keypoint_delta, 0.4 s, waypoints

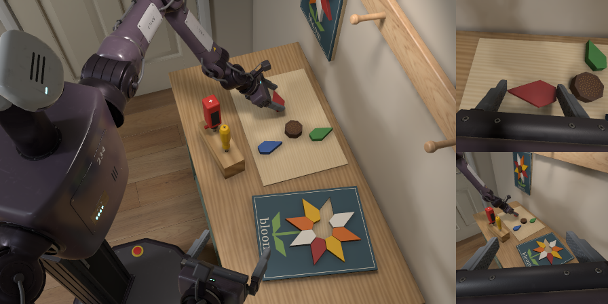R -21 853 312, 37 39 84, 93 -14 -35, 110. L 112 1283 984, 69 71 16, 22 0 -98, 81. Base. Camera 1340, -3 86 52, 100 4 0

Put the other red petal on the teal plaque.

R500500499 L544456377486501475524501459 B500500500
